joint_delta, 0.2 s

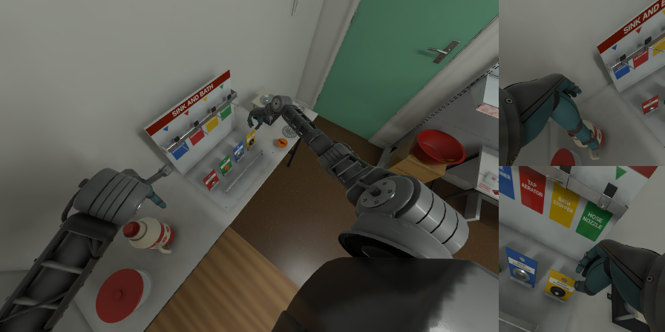R joints 16 41 8 64 62 -57 -27, 568 -567 164, 5 17 -98, 100 -1 5, 16, tips 15 32 124, 24 62 125, 6 62 125, -10 40 66. L joints 75 23 -73 109 44 -98 75, 522 -1 422, 0 0 -100, -100 0 0, 96, tips 15 12 123, 21 -106 124, 4 -106 125, -13 -107 122. Torso joints 532. Camera 200 -51 872, 29 -37 -88, -79 -61 0

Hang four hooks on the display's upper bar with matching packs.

R501499499496500503497501t500500500i500501500m500500500r500500499
